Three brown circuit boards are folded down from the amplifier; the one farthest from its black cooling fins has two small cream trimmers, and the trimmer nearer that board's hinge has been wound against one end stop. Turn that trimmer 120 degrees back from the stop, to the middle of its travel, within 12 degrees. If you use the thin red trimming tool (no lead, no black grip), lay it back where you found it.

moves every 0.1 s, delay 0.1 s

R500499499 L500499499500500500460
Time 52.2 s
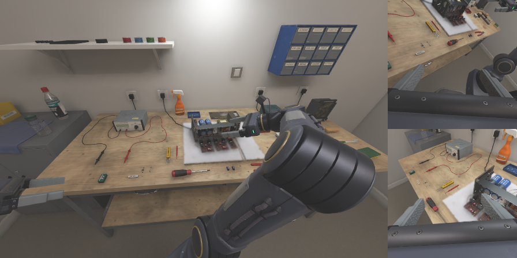C536 R533587368422547541547503588110e538540281 L400596306572549548568458440110e406548219

L504498512504499501460
L509497533510498503460
L514496546513497504460
R501500499 L515494549513497504460
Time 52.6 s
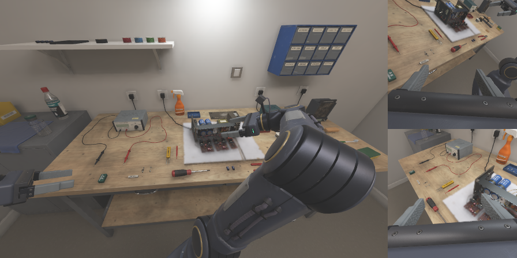C536 R533587368422547541547503588110e538540281 L403595316570547554570466437083e406549222

L517492550514496504460
L517492549514495504460
L518491548513494503473
L519489547513493502500
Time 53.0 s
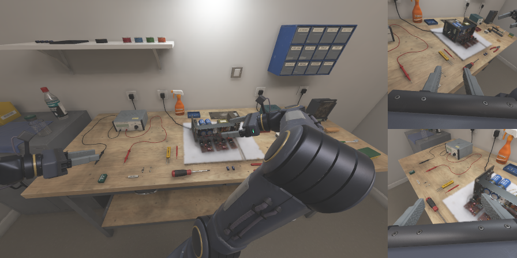C536 R533587368422547541547503588110e538540281 L411592340563537568576485437029e407552232

L521488547513493502500
L521489546512492502500
L522488545512491501500
L524488545511490500500
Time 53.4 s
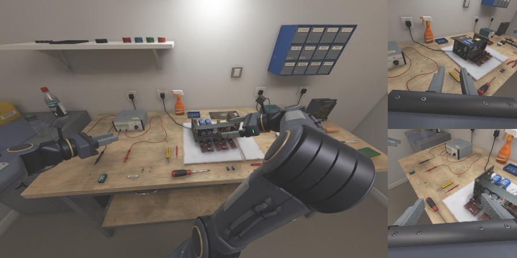C536 R533587368422547541547503588110e538540281 L420587361554525580583497444029e409555241

L525490545510488499500
L526493543508487499500
L526496540506486499500e516508524
L528500539503484498500e517510525
